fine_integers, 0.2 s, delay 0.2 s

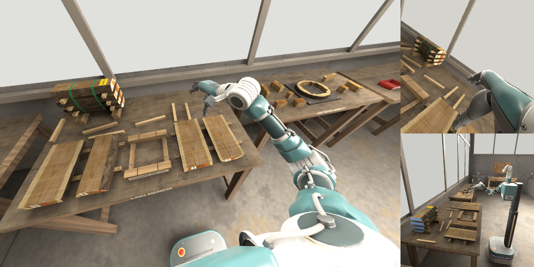R 578 -137 302, 37 30 -88, 86 25 45, 96, tips 15 -12 123, 21 106 124, 4 106 125, -13 107 122, -28 104 102. Base. Head -15 50. Camera 128 -24 650, 62 -16 -77, -26 -97 0
57777,-13653,30169,17052,23757,7089,9600,1495,-1203,12306,2110,10567,12423,395,10635,12532,-1254,10671,12162,-2814,10437,10222,0,0,0,-2626,8720

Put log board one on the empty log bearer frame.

56125,-15210,26662,17152,22338,8831,9600,1492,-1200,12307,2113,10562,12425,393,10631,12533,-1256,10666,12164,-2815,10434,10224,1,2,0,-2610,8722
